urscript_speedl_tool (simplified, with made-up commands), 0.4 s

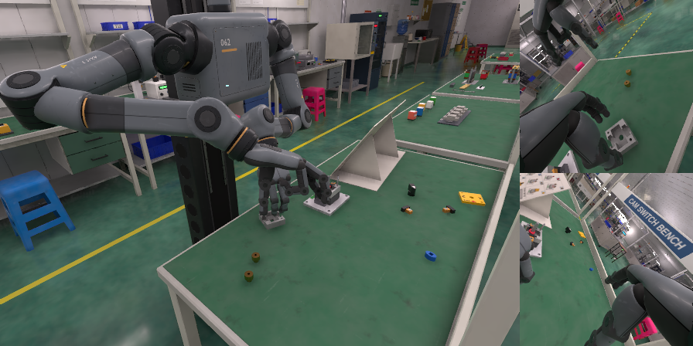R 50 305 465, 22 95 -21, 98 -21 4, 96, tips 17 -13 122, 29 105 124, 6 107 124, -13 40 67. L 11 417 644, 0 100 0, -39 0 92, 63, tips 17 -7 124, 27 -87 125, 6 -86 125, -13 -40 67. Base. Camera 1163, -2 46 89, 100 5 0

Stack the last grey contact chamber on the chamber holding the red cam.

right: speedl(in_tool([0.000, 0.000, 0.000, 0.00, 0.00, 0.00]), a=5)
right: rq_move(0)
right: set_thumb([0.000, 0.000, 0.000])
right: set_index([0.000, 0.000, 0.000])
right: set_middle([0.000, 0.000, 0.000])
right: set_ring([0.000, 0.000, 0.000])
left: speedl(in_tool([0.006, -0.012, 0.093, 0.00, 0.00, -0.02]), a=5)
left: rq_move(87)
left: set_thumb([0.000, 0.000, 0.000])
left: set_index([0.000, 0.000, 0.000])
left: set_middle([0.000, 0.000, 0.000])
left: set_ring([0.000, 0.000, 0.000])
set_base([0.000, 0.000, 0.000])
